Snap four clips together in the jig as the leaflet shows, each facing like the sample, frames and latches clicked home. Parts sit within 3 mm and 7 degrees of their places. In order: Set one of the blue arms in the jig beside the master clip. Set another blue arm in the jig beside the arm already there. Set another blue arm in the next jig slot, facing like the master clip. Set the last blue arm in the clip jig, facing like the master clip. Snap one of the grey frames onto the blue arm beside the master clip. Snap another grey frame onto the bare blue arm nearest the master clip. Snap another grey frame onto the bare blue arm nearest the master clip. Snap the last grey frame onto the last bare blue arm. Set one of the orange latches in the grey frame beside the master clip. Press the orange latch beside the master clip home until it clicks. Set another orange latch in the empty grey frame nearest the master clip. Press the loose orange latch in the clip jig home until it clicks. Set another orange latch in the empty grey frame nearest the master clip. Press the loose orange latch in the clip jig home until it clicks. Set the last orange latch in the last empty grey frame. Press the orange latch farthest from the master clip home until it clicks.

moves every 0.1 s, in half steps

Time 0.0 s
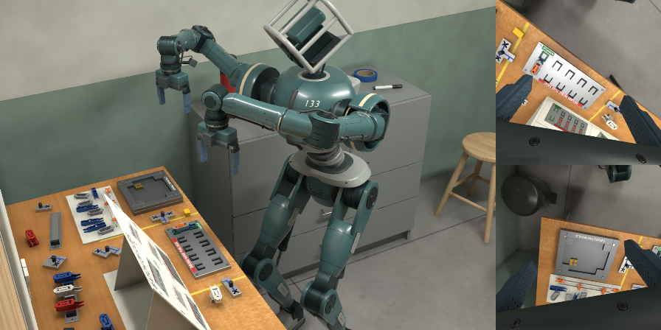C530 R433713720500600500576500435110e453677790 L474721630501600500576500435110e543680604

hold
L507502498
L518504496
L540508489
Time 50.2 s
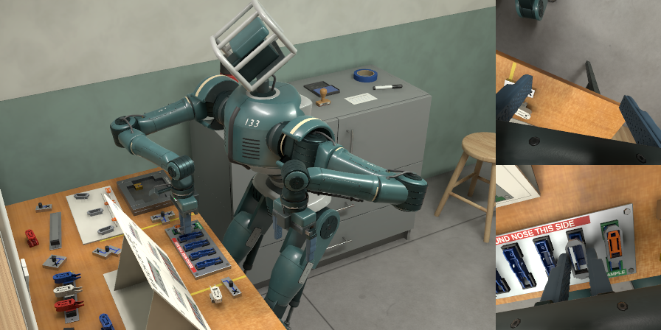C530 R445772624498600501457498590021e399716682 L523742560501600500562500421110e595707570

hold
R500504500
R500512502502500500500
R502516502
R502518500
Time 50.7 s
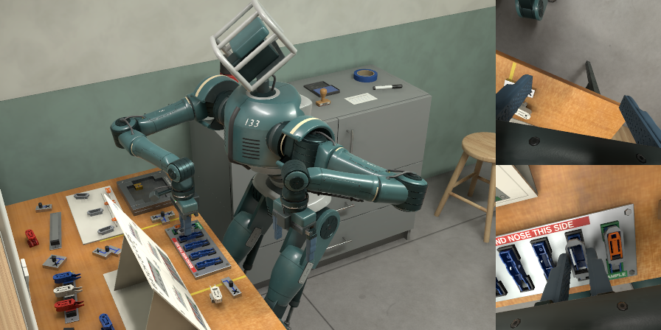C530 R445774625498600502457497590021e399717682 L523742560501600500562500421110e595707570

R500516500
R500510500
R500508500
R500508500
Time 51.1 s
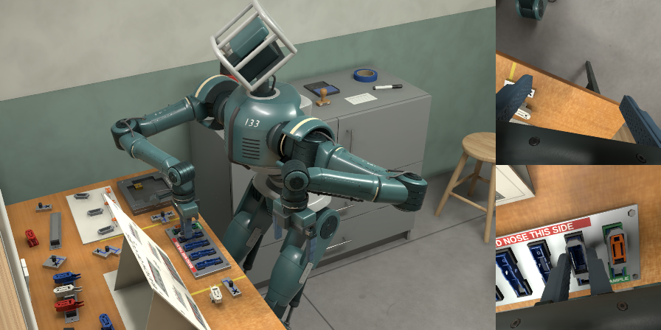C530 R445777625498600502457497590021e399718682 L523742560501600500562500421110e595707570

hold
hold
R500506500
R500512502
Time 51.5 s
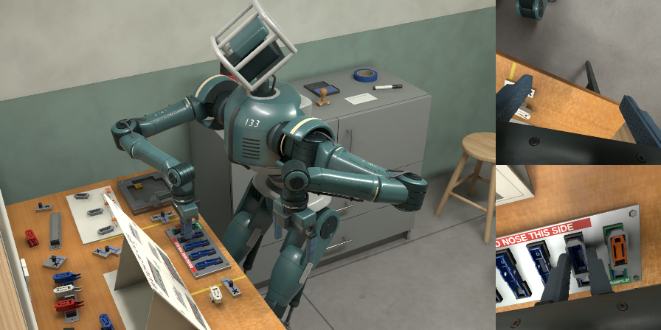C530 R445777625498600502457497590021e399718682 L523742561501600500562500421110e595707570

R498518502
R498522502
hold
hold
R497528504502500500490
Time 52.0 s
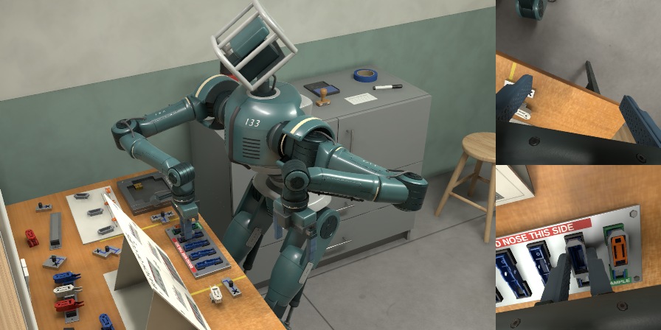C530 R445777625498600501457498590021e399719682 L523742561501600500562500421110e595707570

R497532504
hold
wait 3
R500518502
R500506500502500500510
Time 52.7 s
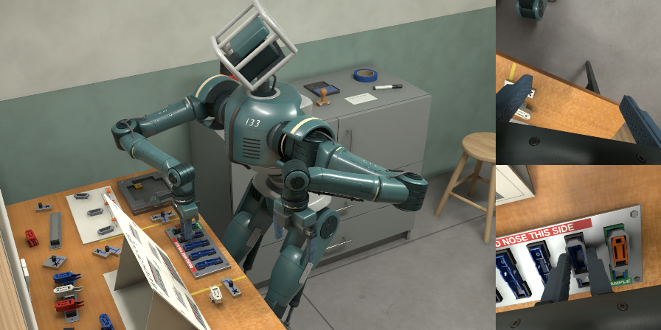C530 R445777625498600501456498590021e399719682 L523742561501600500562500421110e595707570

R500504500502500500508
hold
hold
R500498500
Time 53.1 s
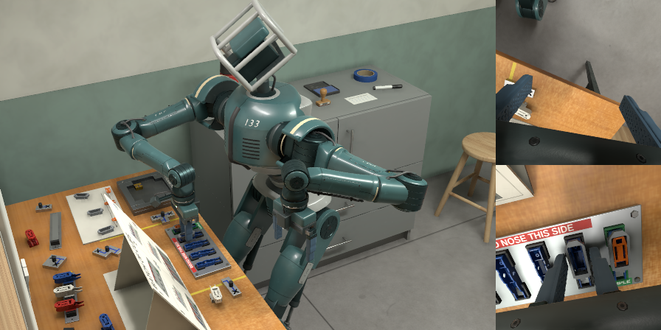C530 R445778625498600502456497590029e399719682 L523742560501600500562500421110e595707570

R500488500
R498474502
R489462508
R477458517500500500503
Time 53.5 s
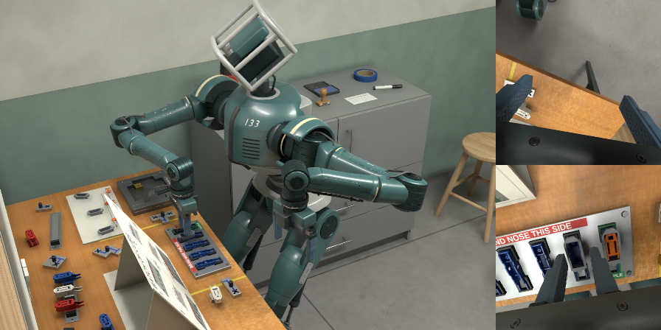C530 R444772626498600502456497590029e398716683 L523742560501600500562500421110e595707570

R459462528500504500500
R442470537500506500500
R423480551500510500500
R408488560500512500500
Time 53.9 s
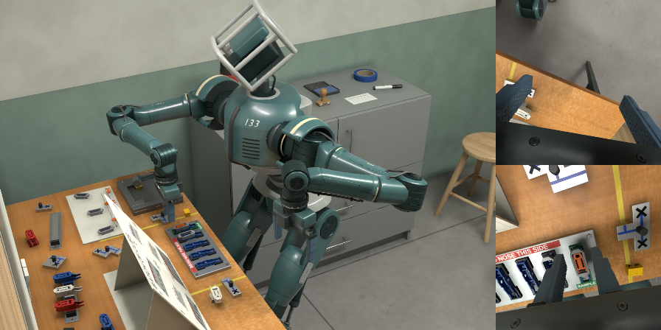C530 R430766635498600501462498592032e393712696 L523742560501600500562500421110e595707570

R398496569500514500500
R396498571500516500500
R394500572500518500500e501490611
R392502572500518500500e508486604
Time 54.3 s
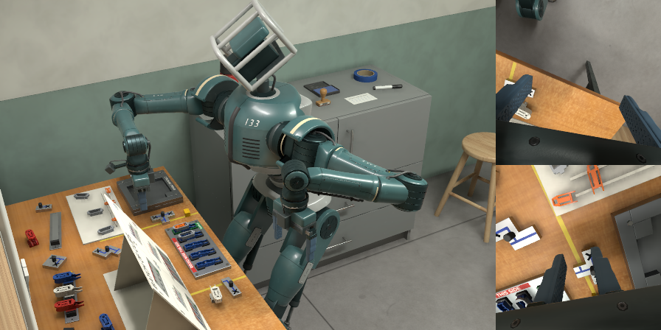C530 R410765649499600501472498596032e391711721 L523742560501600500562500421110e595707570

R392502570500516500500
R392500570500516500500
R392500572500516500500
R391500574500516500500
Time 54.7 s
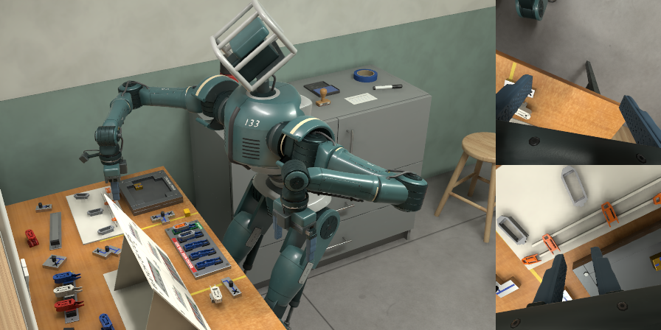C530 R384765668500600501485499599032e395709740 L523742561501600500562500421110e595707570

R394502572502516500500
R392502570502516502500
R396506569500516502500
R401512565500514500500e506498513
